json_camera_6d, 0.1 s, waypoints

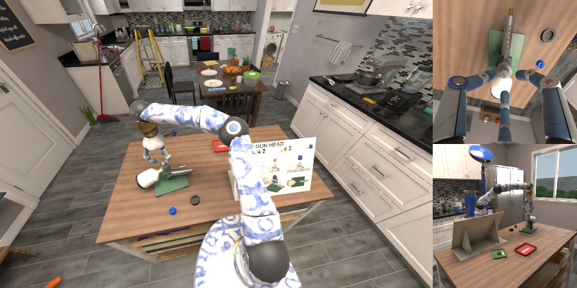R -258 64 678, 0 71 71, -1 71 -71, 43, tips 0 -30 146, 26 15 146, -25 15 146. Base. Head -10 45. Camera 745, 0 -71 -71
{"arm": {"position": [-0.258, 0.064, 0.678], "rotation": [1.000, 0.005, -0.012, -0.013, 0.708, -0.706], "gripper": 0.043, "thumb": [0.000, -0.030, 0.146], "index": [0.026, 0.015, 0.146], "middle": [-0.025, 0.015, 0.146]}, "base": [0.000, 0.000, 0.000], "head": [-0.174, 0.787]}

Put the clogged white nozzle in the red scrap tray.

{"arm": {"position": [-0.258, 0.067, 0.680], "rotation": [1.000, 0.005, -0.013, -0.013, 0.708, -0.706], "gripper": 0.038, "thumb": [0.000, -0.026, 0.146], "index": [0.023, 0.013, 0.146], "middle": [-0.021, 0.013, 0.146]}, "base": [0.000, -0.001, 0.000], "head": [-0.173, 0.787]}
